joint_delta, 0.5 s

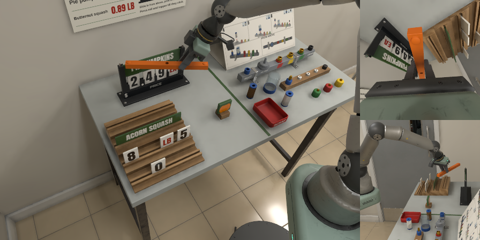R joints 87 43 59 99 -22 37 -37, 511 -357 218, 49 9 -87, -18 98 0, 21. Torso joints 590. Camera 416 369 807, 8 -63 -77, -98 -17 4

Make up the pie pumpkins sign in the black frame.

R425655528234469728276479
